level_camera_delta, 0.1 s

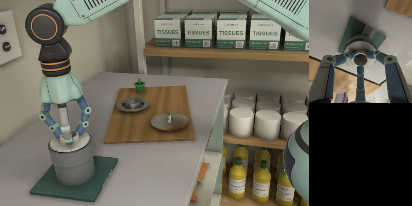R -219 371 659, 0 100 -1, 96 0 -28, 36, tips 0 -26 146, 22 13 146, -23 13 146. Base. Camera 493, -2 42 91, 100 6 0

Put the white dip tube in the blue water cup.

R500505500500500501485t500516493i481488490m519489491 B500500500
